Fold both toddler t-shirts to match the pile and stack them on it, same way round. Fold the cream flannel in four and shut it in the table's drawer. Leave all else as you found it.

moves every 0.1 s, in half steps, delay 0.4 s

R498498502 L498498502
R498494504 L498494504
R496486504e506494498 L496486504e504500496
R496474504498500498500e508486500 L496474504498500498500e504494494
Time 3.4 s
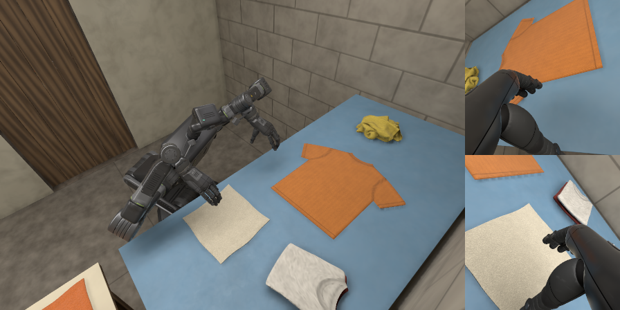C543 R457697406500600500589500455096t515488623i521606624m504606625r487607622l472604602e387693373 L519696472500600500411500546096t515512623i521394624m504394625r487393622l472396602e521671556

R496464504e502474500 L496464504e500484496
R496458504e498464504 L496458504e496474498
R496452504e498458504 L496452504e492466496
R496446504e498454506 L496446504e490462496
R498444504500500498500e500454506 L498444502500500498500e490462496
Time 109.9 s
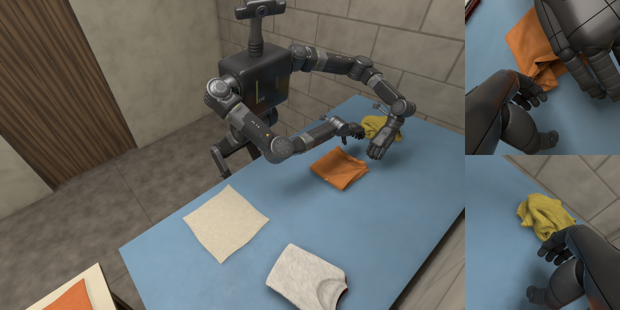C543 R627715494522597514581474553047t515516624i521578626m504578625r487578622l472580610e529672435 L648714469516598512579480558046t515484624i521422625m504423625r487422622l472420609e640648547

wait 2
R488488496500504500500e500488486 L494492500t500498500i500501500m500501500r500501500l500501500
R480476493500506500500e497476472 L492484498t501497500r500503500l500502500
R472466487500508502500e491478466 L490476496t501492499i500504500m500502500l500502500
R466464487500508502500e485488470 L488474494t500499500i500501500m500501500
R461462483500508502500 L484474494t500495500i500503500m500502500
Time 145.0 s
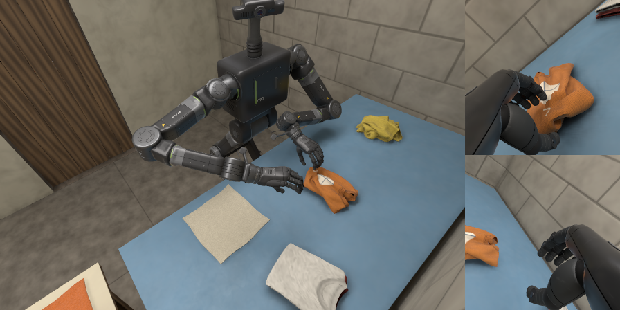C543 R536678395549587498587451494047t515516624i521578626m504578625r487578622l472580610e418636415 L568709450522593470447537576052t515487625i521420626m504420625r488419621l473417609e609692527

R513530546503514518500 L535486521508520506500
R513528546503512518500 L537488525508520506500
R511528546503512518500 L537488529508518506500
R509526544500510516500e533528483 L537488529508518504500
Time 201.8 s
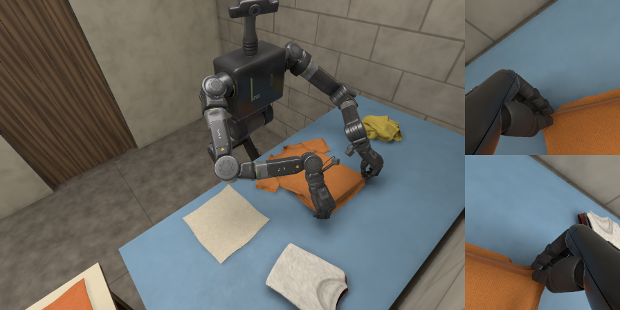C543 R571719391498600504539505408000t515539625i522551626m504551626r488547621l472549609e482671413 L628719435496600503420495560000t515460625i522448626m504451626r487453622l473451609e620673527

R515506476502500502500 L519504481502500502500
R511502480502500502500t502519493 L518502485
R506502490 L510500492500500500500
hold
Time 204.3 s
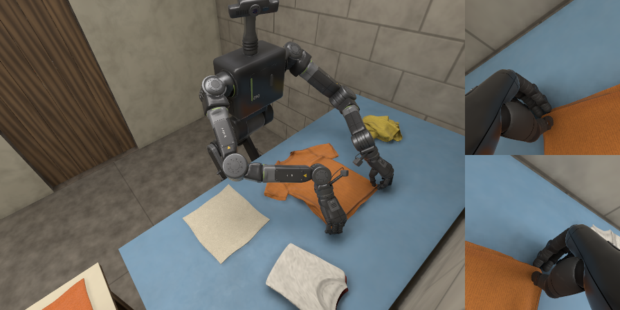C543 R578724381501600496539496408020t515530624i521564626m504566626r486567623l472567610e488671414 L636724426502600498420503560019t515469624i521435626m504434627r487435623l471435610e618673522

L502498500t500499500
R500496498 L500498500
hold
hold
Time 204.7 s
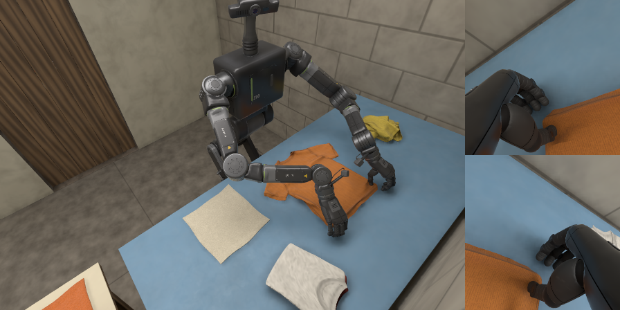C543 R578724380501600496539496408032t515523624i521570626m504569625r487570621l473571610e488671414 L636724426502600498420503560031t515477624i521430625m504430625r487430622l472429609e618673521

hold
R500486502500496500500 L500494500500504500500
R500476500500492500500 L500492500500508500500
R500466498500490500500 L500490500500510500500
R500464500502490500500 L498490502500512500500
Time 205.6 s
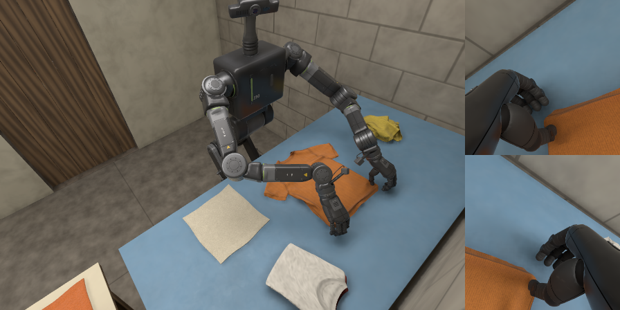C543 R579718379501600497545497411031t516524624i521570626m504569625r487570621l472572609e487669413 L637723425502600498424503565030t515476624i521430625m504431625r487430622l472429609e619672522

R499472522502484500500 L500486500500518500500
R499472530502482500500 L500486502500518500500
R499474540502480500500e488488490 L500486502500520500500
R497474548500480502500 L498488502500520500500
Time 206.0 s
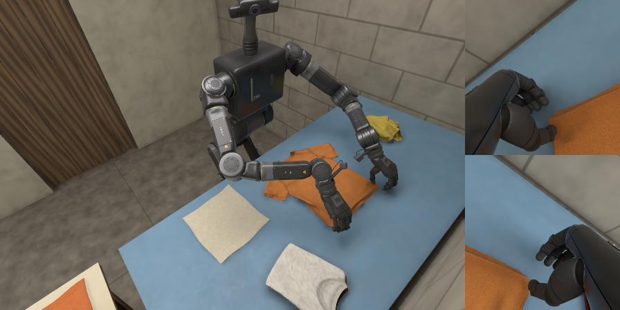C543 R579713381501600497554497416031t516524624i521570626m504569625r487570621l472572609e485666411 L637721425502600498431503573030t515476624i521430625m504431625r487430622l472429609e620671524

R498474556500480502500 L500486500500522500500
R500474564502478500500 L500486500500522500500
R500476572502478500500 L502486502500522500500
R498478576502478502500 L500488502498522500500
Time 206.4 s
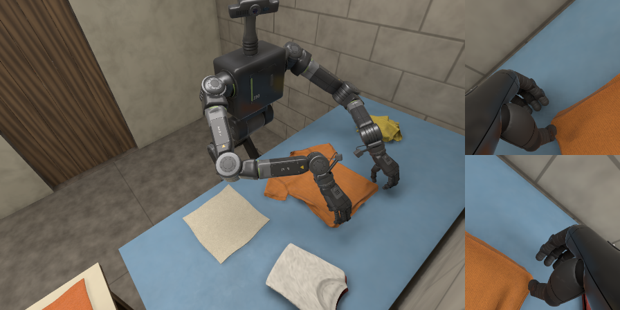C543 R579708388501600498564498423030t516524624i521570626m504569625r487570621l472572609e483664409 L637719425502600498442503581030t515476624i521430625m504431625r487430622l472429609e622669526

R499480582502478502500 L500488502498524500500
R501482584502476500500 L498488502500524500500
R503486586502476500500 L498488502500524500500e510482504
R503488584500476502500 L498490502500526500500
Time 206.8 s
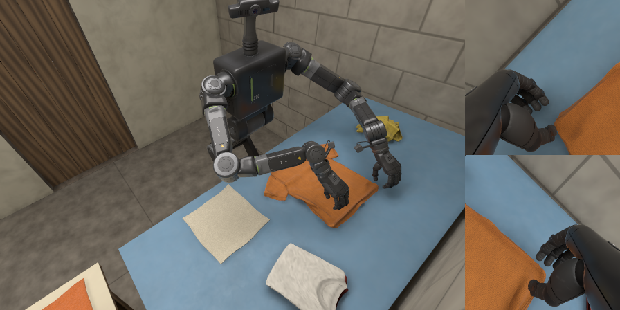C543 R579704401501600499575498433030t516524624i521570626m504569625r487570621l472572609e482664409 L637717425501600497455503589030t515476624i521430625m504431625r487430622l472429609e624667528

R502492580500476502500e514498502 L500490504500526500500
R504494576502476500500 L498492506500526500500
R506496572502478500500 L496490506498526500500
R506498570502480500500 L494488506500526500500
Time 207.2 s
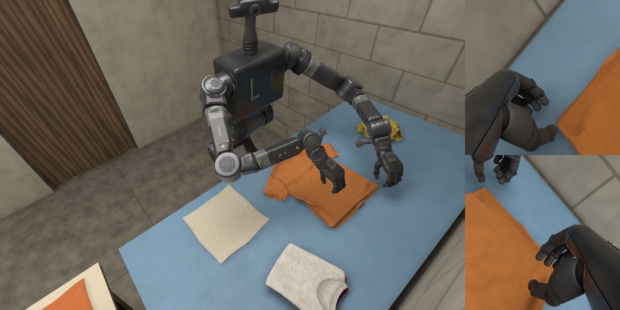C543 R580701418501600500584499446030t516524624i521570626m504569625r487570621l472572609e483665410 L637715425501600497470503595030t515476624i521430625m504431625r487430622l472429609e626664529

R506498570500482498500 L494488506500526500500
R506498570500482498500 L494490508500526500500
R508498570500482498500 L494492510500524500500
R508500568500482500500 L494492510500524500500
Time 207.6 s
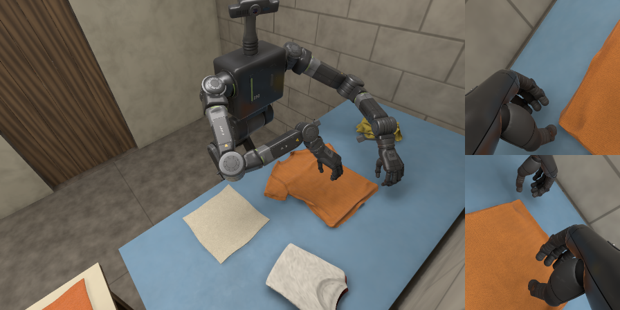C543 R581701432500600500592500460030t516524624i521570626m504569625r487570621l472572609e487666411 L637714426500600497488503599030t515476624i521430625m504431625r487430622l472429609e627663530

R508500570500482500500 L492492510500526500500
R508502568500482500500 L492492510500526500500
R508502568500482498500 L492490510500526500500
R510502566500484498500e530504515 L490490512500524500500
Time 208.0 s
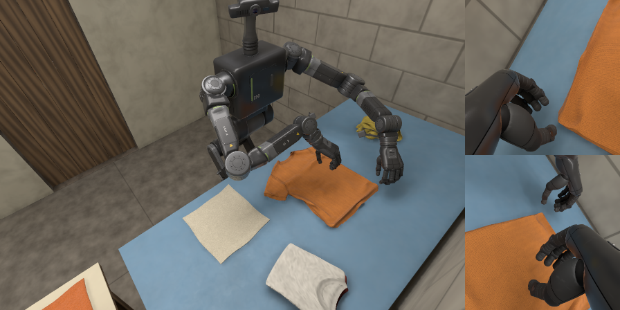C543 R583701446501600500596499471030t516524624i521570626m504569625r487570621l472572609e492668414 L636712428500600496505504600030t515476624i521430625m504431625r487430622l472429609e628662530

R510502566500484498500 L488492512500524500500
R510502564500484498500 L490494512500522500500
R510506562502484500500 L490494512500522500500
R510506560502484500500 L488494512500522500500
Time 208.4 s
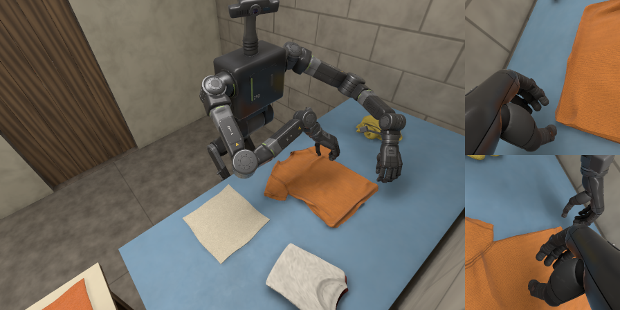C543 R586702459502600500599498483030t516524624i521570626m504569625r487570621l472572609e498670417 L635711430499600496523504597030t515476624i521430625m504431625r487430622l472429609e628661530

R510506558500486498500 L488494512500522500500
R510506558500486498500 L490496512500522500500
R512508554500486498500 L490496512500520500500
R512510552500486498500 L490494512500520500500
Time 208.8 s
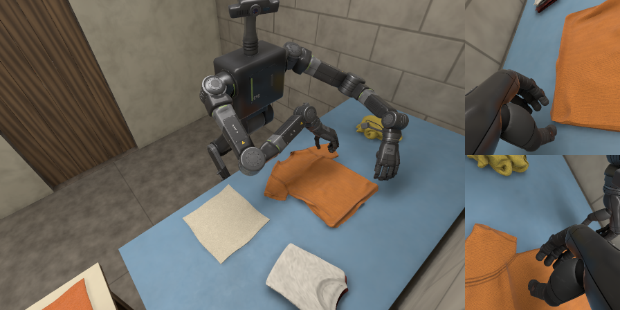C543 R588703471502600501600498494030t515524624i521570626m504569625r487570621l472572609e504671421 L633710432499600496537504593030t515476624i521430625m504431625r487430622l472429609e628661531

R510510550500488498500 L490494512500518500500
R507508548500488498500 L490494510500516500500
R507508544500488500500 L490496510502516500500
R509508540500490500500e523498519 L490498510502516500500
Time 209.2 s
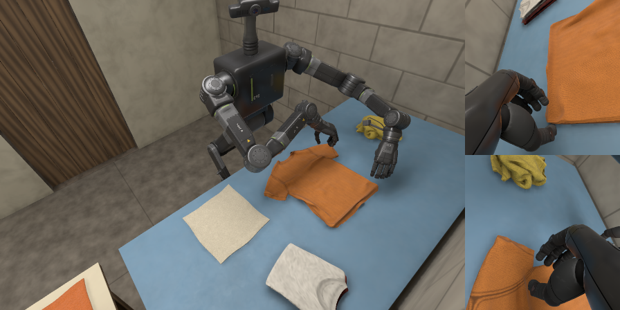C543 R591705482503600500600497504030t515524624i521570626m504569625r487570621l472572609e510673426 L632710435498600496550504586030t515476624i521430625m504431625r487430622l472429609e628661530

R509508538500490498500e521498517 L492498510500514500500
R507508536500492498500 L492498510500512500500
R505508530500492500500 L492498508500510500500
R505506526500494500500 L492496506500510500500
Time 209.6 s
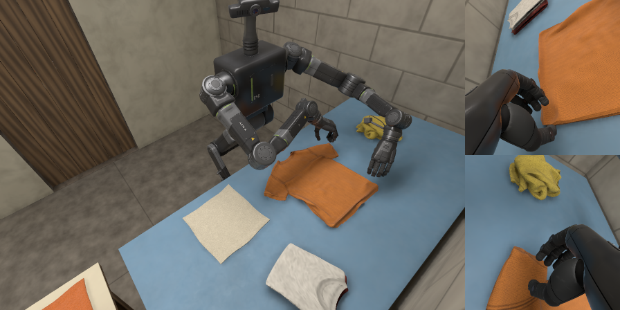C543 R594707492503600501599497512030t515524624i521570626m504569625r487570621l472572609e514673431 L630709437498600497561503579030t515476624i521430625m504431625r487430622l472429609e628661530

R502502516 L494496504
hold
hold
hold
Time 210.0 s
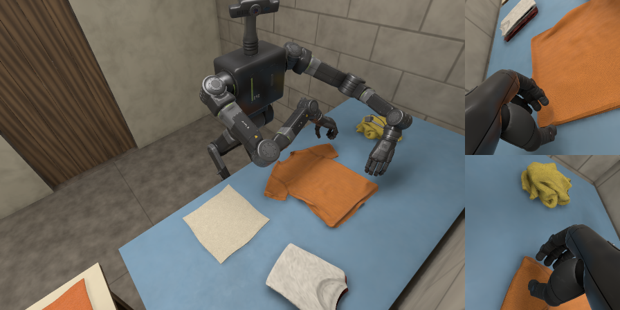C543 R595709497503600501599497517030t516524624i521570626m504569625r487570621l472572609e517674434 L630709439498600497566504575030t515476624i521430625m504431625r487430622l472429609e628661530

hold
hold
R496498500
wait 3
B504500500
B515500500
B528500500
B535500499
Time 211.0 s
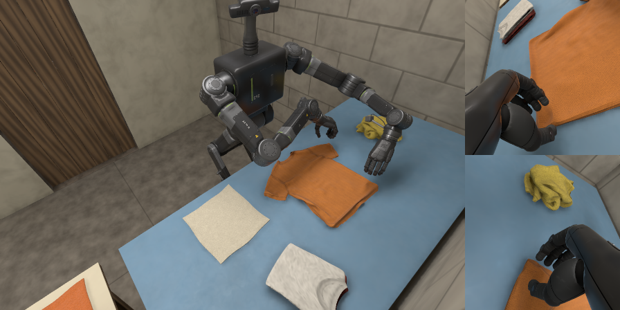C543 R595709498503600501598497517030t516524624i521570626m504569625r487570621l472572609e518674435 L629709439497600497567504575030t515476624i521430625m504431625r487430622l472429609e628661530

B532500499
B520500500
R492494508500498498500
R486492514
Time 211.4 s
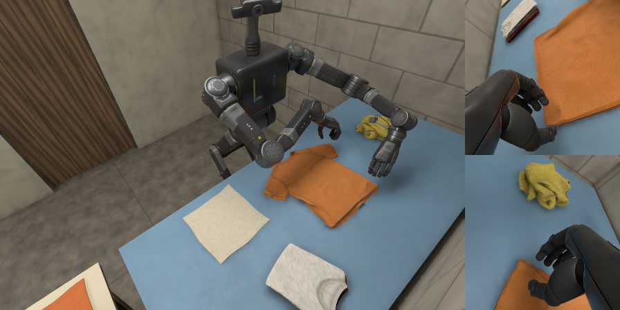C543 R601709491503600500598496517030t516524624i521570626m504569625r487570621l472572609e524674427 L635709431498600497567504574030t515476624i521430625m504431625r487430622l472429609e634661521

hold
hold
hold
hold
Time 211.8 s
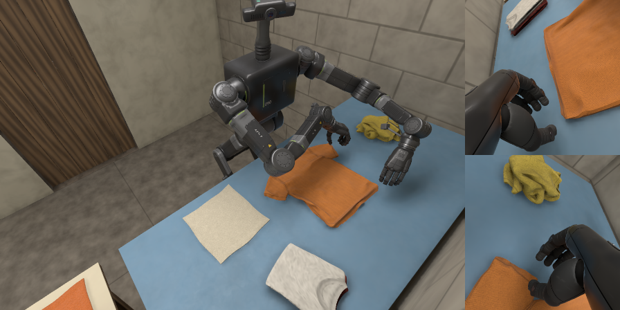C543 R605709486504600501598496518030t515524624i521570626m504569625r487570621l472572609e527674423 L639709427498600497567504574030t515476624i521430625m504431625r487430622l472429609e638661519

hold
hold
hold
hold
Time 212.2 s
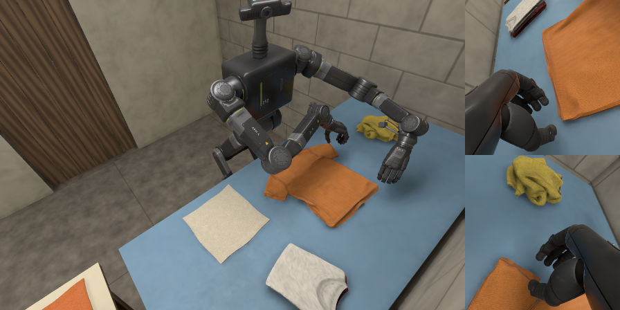C543 R605709486504600501598496518030t515524624i521570626m504569625r487570621l472572609e526674423 L639710427497600497567504574030t515476624i521430625m504431625r487430622l472429609e637661518

hold
R498504500t500501500i500499499m500499500r500499500l500499500 L492504500500502500500i500499501m500501500r500501500l500501500
R496510502 L486510500500504500500t500495499i500501500m500502499
R492518506i500499500 L480516503500506500500t500499500i500501500m500501500
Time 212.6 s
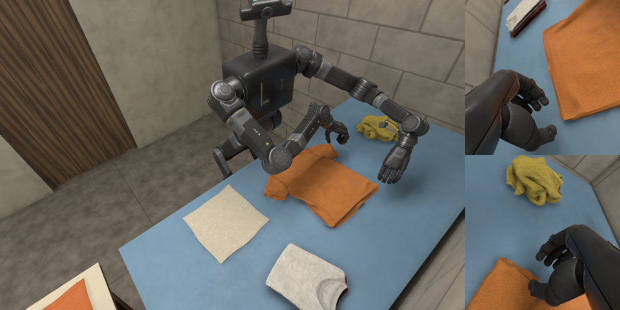C543 R605709486504600501598496518030t515524624i521570626m504569625r487570621l472572609e526674423 L639709427498600497567504574030t515476624i521430625m504431625r487430622l472429609e637661518

R492522508 L478520503500506500500t500498500i500502500m500501500
R492526508 L476524503500508500500t500494499i500504500m500502500
R492528508 L474528503500508500500t500500501i499500500m500500499
R492528508 L474528503500508500500t500502501i500499500m500499500
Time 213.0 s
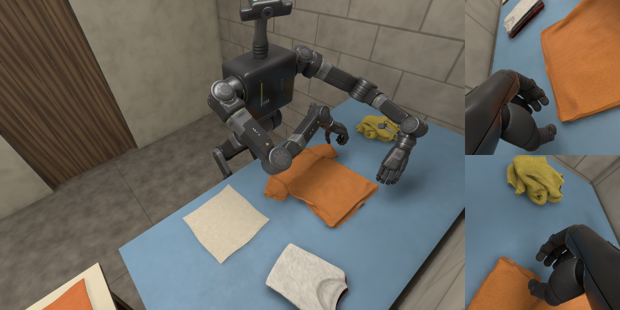C543 R604712487504600501598496518029t516525624i521569625m504568625r487569621l472571609e526675423 L636712427497600497569504573027t515474624i521431625m504432625r487431622l472429609e637662518

R492528508 L472528505500508498500i500499500
R492526508 L474524505500508498500t500502500
R492524508 L476524505500508500500
R494520508 L482520503500506500500
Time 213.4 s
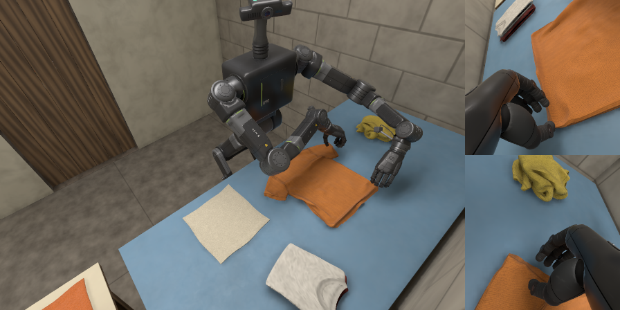C543 R603718489504600501598496518028t516525624i521568626m504568625r487569621l472571609e524678425 L632718428497600497573504569026t515473625i521431625m504432625r487431622l472429609e635665518

R496516506500502498500 L484514500500506500500
R496508504 L490506500
L494502500
hold
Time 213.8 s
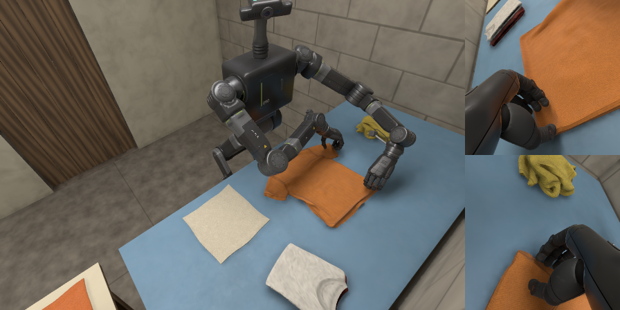C543 R602722490504600501598496518028t516525624i521568626m504568625r487569621l472571609e523681426 L628722429497600497576504565027t515474624i521432625m504432625r487431622l472429609e633668518

hold
hold
R498500500
L498500500
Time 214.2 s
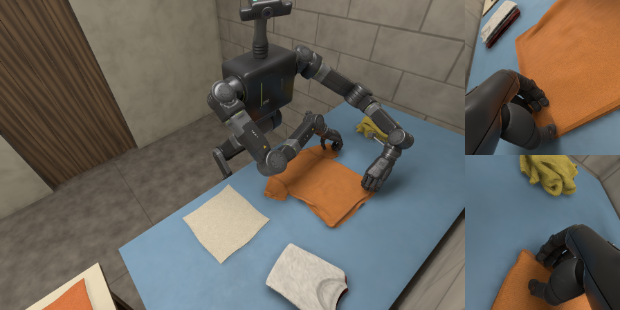C543 R602723490504600501598496517028t516525624i521568626m504568625r487569621l472571609e523682427 L627723429497600498577504564028t515475624i521432625m504432625r487431622l472429609e633668517

R498502500
R498502500 L496502500
L496502500
R496502500
L498502500
R498502500 L498502500
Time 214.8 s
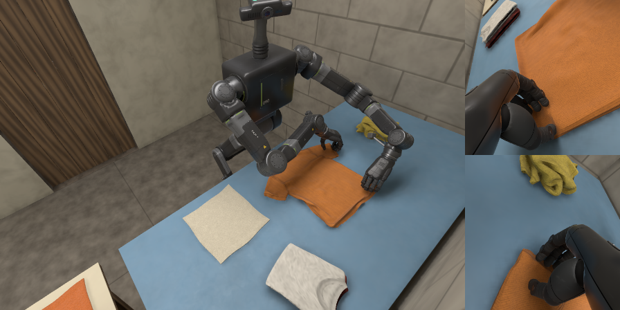C543 R602724490504600501598496517028t516525624i521568626m504568625r487569621l472571609e522682427 L627724429497600497577504564028t515475624i521432625m504432625r487431622l472429609e633669517

Rt499500500 L498502500
R498502500
hold
hold
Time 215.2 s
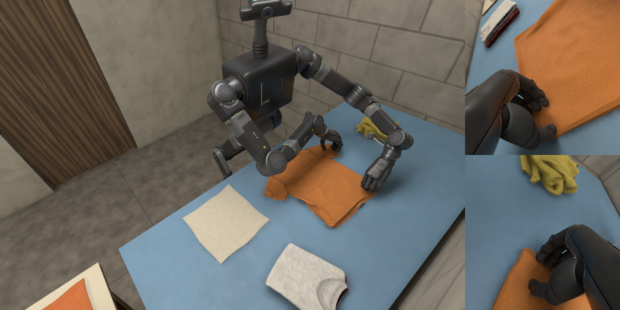C543 R602724490504600501598495517028t515525624i521568626m504568625r487569621l472571609e522682427 L627725428497600497577504564028t515475624i521432625m504432625r487431622l472429609e633669517

Rt500500501
hold
L498502502
hold
R498502498t500499500
L498502500t500501500
Rt500506500i500494500m500496500r500496500l500495500 Lt500496500i500504500m500504500r500506500l500505500
R496502498m500495500 L494502498m500505500
R494500498i500494500m500495500r500496500l500495500 L492502496t500496500i500504500m500505500r500506500l500505500
R494502498t500506499i500493499m500495500r500496500l500494500 L490502494t500496500i500505500m500505500r500506500l500506500
R494502498t500506500i500494500m500495500r500496500l500494500 L492500494t500496500m500505500r500506500l500506500
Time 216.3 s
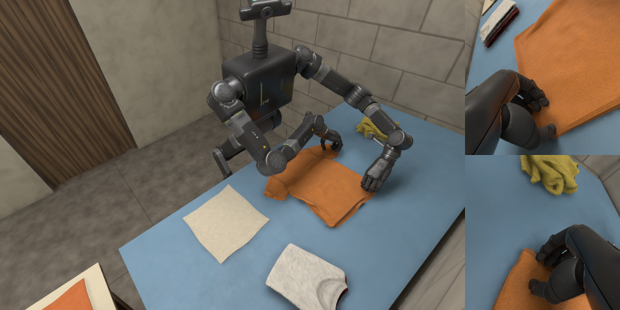C543 R602724490504600501598496517028t515526625i521568626m504568625r487569621l472571609e522682427 L627725429497600497577504564027t515474624i521432625m504432625r487431622l472430609e633669517

R494500498i500494500m500495500r500496500l501494500 L490500494t500496500i500505500m500505500r500506499l501506500
R494500498t500505500i500495500m500495500r500496500l501494500 L490502494t500495500i500505500m500505500r500506499l501506500
R494502498t500506500i500494500m500495500r500496500l500494500 L490500494t500495500i500505500m500505500r500506500l500506500
Rt500506500i500494500m500495500r500496500l500494500 L492500496t500495500i500505500m500505500l500506500
